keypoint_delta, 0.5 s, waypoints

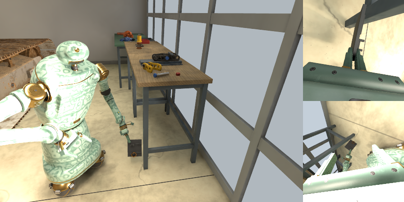R -364 657 760, 47 77 43, -66 63 -42, 100. L -181 1023 1277, 39 84 -38, 7 -44 -90, 8. Base. Camera 1281, 1 44 90, 100 -2 0

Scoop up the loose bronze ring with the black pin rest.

R500500500 L470458498485490477491488462 B500500500
